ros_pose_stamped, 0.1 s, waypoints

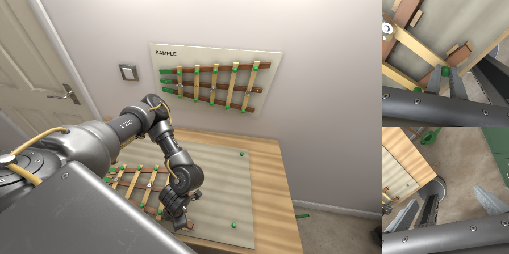R 454 -358 539, 0 0 -100, 0 -100 0, 110. L 257 190 53, 0 0 -100, -64 -77 0, 17. Base. Head 33 47. Camera 118 44 781, 58 37 -73, 54 -84 0
right_pose: {position: {x: 0.4536, y: -0.3578, z: 0.5392}, orientation: {x: 1.000, y: 0.000, z: 0.000, w: 0.000}}
right_gripper: {position: 0.1100}
left_pose: {position: {x: 0.2567, y: 0.1903, z: 0.0535}, orientation: {x: -0.940, y: 0.340, z: -0.001, w: 0.000}}
left_gripper: {position: 0.0168}
base: {forward: 0.0000, left: 0.0000, turn_left: 0.000}
head: {pan: 0.571, tilt: 0.813}

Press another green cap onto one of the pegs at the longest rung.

right_pose: {position: {x: 0.4532, y: -0.3581, z: 0.5391}, orientation: {x: 1.000, y: 0.000, z: 0.000, w: 0.000}}
left_pose: {position: {x: 0.2560, y: 0.1897, z: 0.0509}, orientation: {x: -0.941, y: 0.339, z: -0.002, w: -0.001}}
left_gripper: {position: 0.0000}
base: {forward: -0.0009, left: 0.0000, turn_left: -0.001}
